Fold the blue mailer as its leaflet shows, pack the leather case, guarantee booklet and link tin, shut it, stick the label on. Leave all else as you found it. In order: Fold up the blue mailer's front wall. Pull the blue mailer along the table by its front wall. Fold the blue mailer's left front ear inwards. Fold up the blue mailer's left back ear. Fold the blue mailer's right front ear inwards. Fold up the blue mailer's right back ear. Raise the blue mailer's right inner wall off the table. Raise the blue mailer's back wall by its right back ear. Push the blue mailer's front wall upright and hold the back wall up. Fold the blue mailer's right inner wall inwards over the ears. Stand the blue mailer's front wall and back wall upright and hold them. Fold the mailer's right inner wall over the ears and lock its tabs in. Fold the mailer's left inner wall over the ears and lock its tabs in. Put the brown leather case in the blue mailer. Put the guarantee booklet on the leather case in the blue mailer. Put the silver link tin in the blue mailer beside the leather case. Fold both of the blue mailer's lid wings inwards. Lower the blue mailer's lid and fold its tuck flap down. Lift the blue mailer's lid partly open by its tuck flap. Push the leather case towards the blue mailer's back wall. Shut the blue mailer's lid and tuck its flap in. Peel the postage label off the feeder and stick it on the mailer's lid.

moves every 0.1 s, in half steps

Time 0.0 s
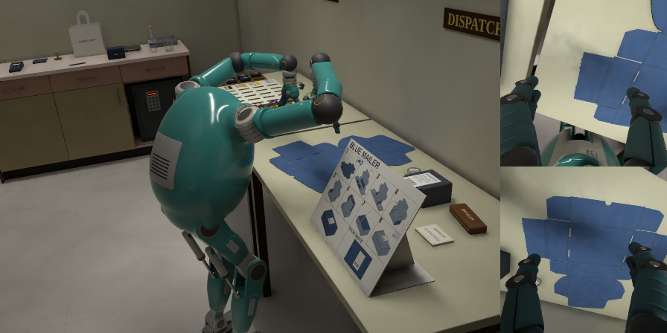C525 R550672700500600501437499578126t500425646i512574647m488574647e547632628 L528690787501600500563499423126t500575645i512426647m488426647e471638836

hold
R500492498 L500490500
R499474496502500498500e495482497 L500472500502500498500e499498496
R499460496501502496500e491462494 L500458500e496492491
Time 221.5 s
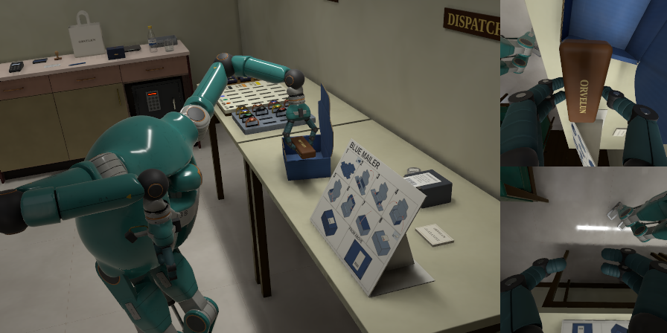C525 R434686511500600500463500593046t500468629i512531631m488531631e362627488 L530684690504598480598500521050t500534645i512467647m488467647e464618739

L498522599500508500500
L498524599500508500500
L502526596501508498500t500489498i500509499m500510498
L512530581503506499500
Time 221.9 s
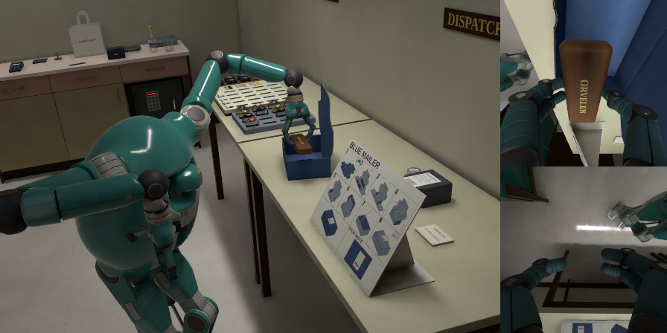C525 R434686511500600500463500593046t500468629i512531631m488531631e362627488 L530689711503598479599500515050t500534645i512466647m488467647e457615740

L521530559502506501500
L520524536
L512514522
L504506510
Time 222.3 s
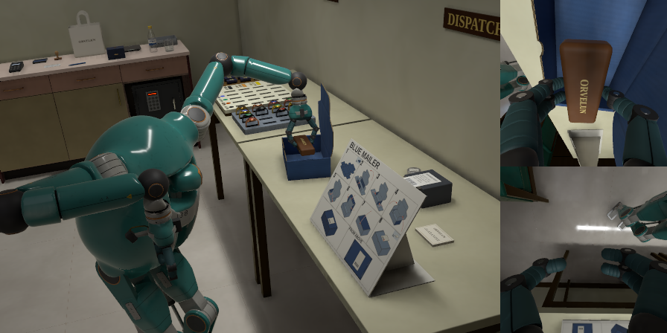C525 R434686511500600500463500593046t500468629i512531631m488531631e362627488 L534694718502598479599501513050t500534645i512467647m488467647e460617740

L501502503
hold
hold
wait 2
L500496500
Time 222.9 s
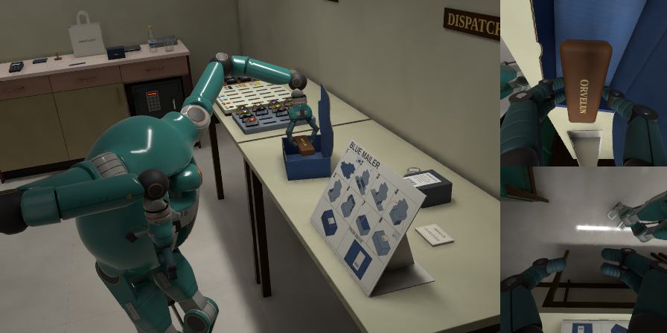C525 R434686511500600500463500593046t500468629i512531631m488531631e362627488 L534694718502598480599500513050t500534645i512467647m488467647e461617740

hold
hold
L501498498
hold
hold
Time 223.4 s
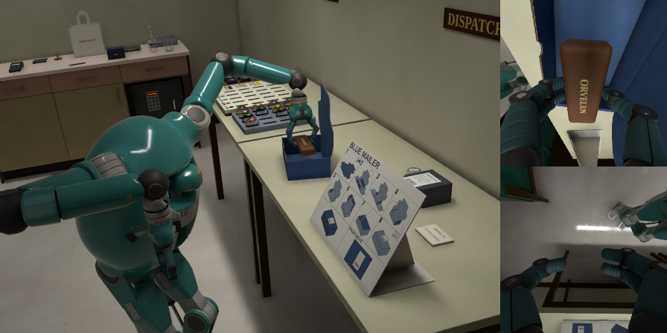C525 R434686511500600500463500593046t500468629i512531631m488531631e362627488 L534694718502598480599500513050t500534645i512467647m488467647e461617740

L508540507
L516580513
L513594510500502500500
L505586504
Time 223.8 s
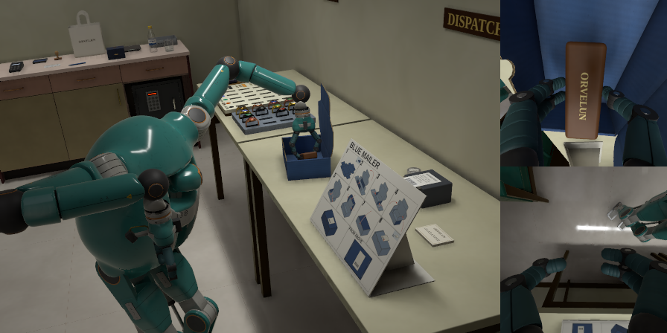C525 R434686511500600500463500593046t500468629i512531631m488531631e362627488 L536710720502598479599501512050t500534645i512467647m488467647e466621739

L500564500501500498500
L498540499t500491498i500506499m500507498
L498520499t500497500i500502500m500502500
Lt500501500i500499500m500499500
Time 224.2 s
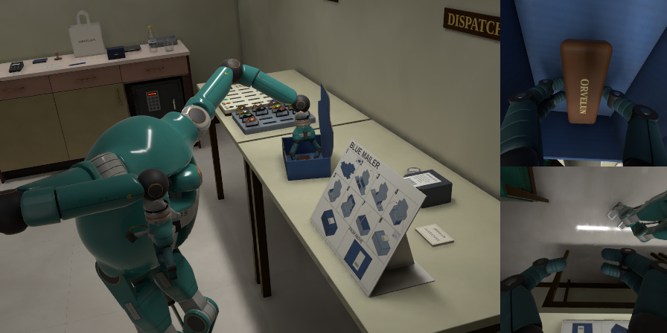C525 R434686511500600500463500593046t500468629i512531631m488531631e362627488 L536717720503598479599500512051t500535646i512466647m488467646e469623739

Lt500502500i500498500m500498500
Lt500503500i500497500m500497500
L500500500t500504500i500496500m500496500
Lt500506500i500494500m500494500
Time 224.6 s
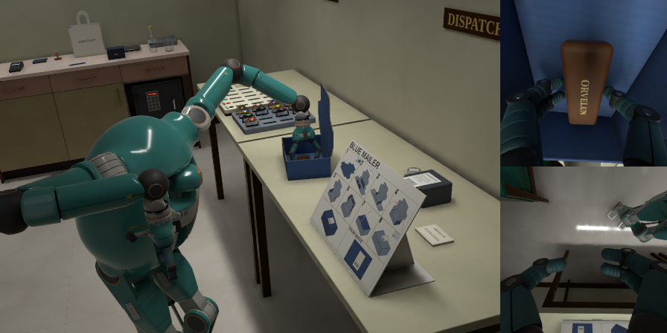C525 R434686511500600500463500593046t500468629i512531631m488531631e362627488 L536718720503598479599500512059t500539646i512463647m488463647e469623739

Lt500504500
hold
hold
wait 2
L500456500
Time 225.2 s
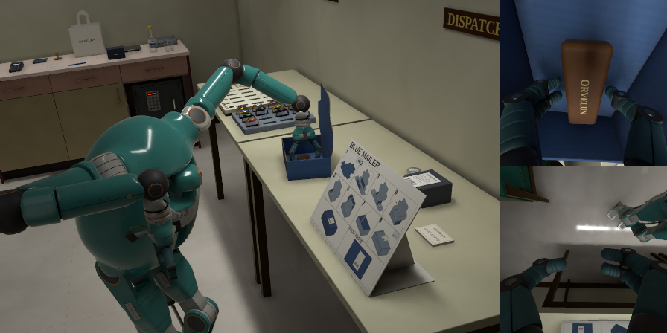C525 R434686511500600500463500593046t500468629i512531631m488531631e362627488 L536718720503598479599500512065t500542646i512459647m488459647e469623739

L500410500
L496390498
L489398495t500504500i500496500m500496500
L466424484499498502500t500511500i500489500m500489500
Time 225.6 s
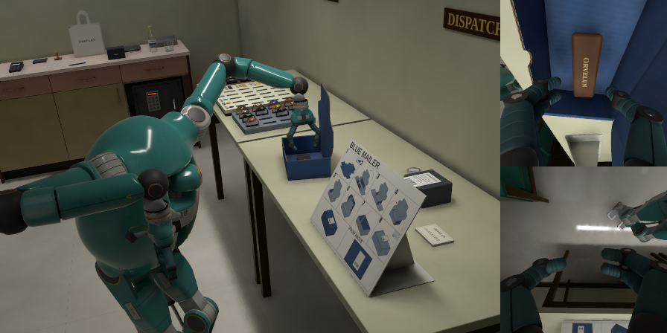C525 R434686511500600500463500593046t500468629i512531631m488531631e362627488 L535697720503598480599499512067t500543646i512458647m488459647e462617740

L447450465501496503500
L462466435504492502500
L490472409504490502500
L504476396503488503500
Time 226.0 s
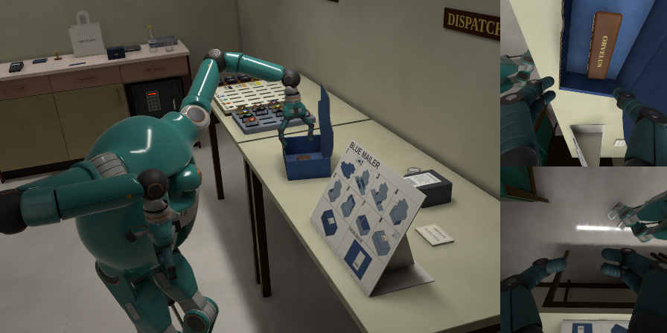C525 R434686511500600500463500593046t500468629i512531631m488531631e362627488 L528688707504598482598500518086t500552646i512449647m488449647e456613740

L508476397503488503500
L506474396503488503500
L504472396503488503500
L506474396505488504500
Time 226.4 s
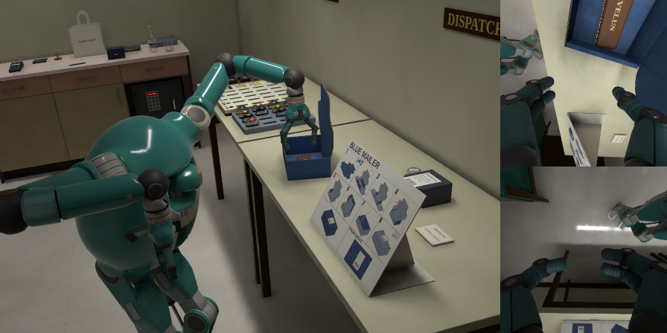C525 R434686511500600500463500593046t500468629i512531631m488531631e362627488 L529682684503599486596501526087t500553646i512449647m488449647e468619738

L508474397505486504500
L509474398505486504500e593546458
L518474404506486502500e594542444
L543474416506484502500e594536428
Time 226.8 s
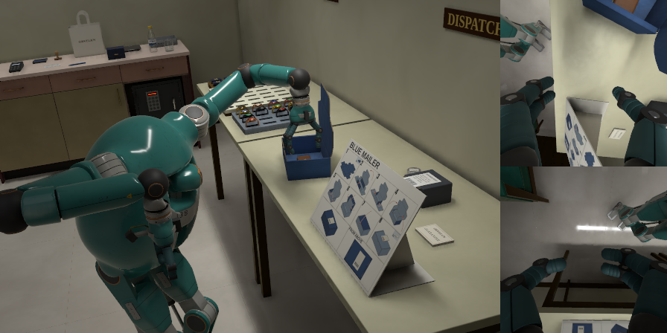C525 R434686511500600500463500593046t500468629i512531631m488531631e362627488 L532676662502599490593501536087t500553646i512449647m488449647e488629729

L568478435506482502500e587534421
L588480465506484502500e567520426
L601486492506484502500e554518431
L604488510506486502500e544512436
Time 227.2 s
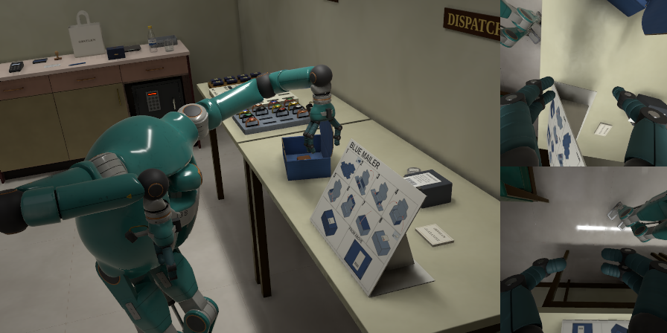C525 R434686511500600500463500593046t500468629i512531631m488531631e362627488 L549671654501600495588502548087t500553646i512448647m488449647e504634713

L603494517506486502500e537506435
L597492516504488500500e531496435
L583494515505490498500
L557496513505494498500
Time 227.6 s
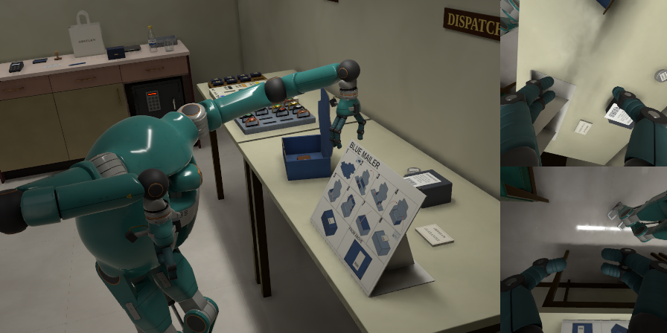C525 R434686511500600500463500593046t500468629i512531631m488531631e362627488 L570670656499600498583502556087t500553646i512448647m488449647e511634698

L535500510503496499500
L517500505
hold
L502500501
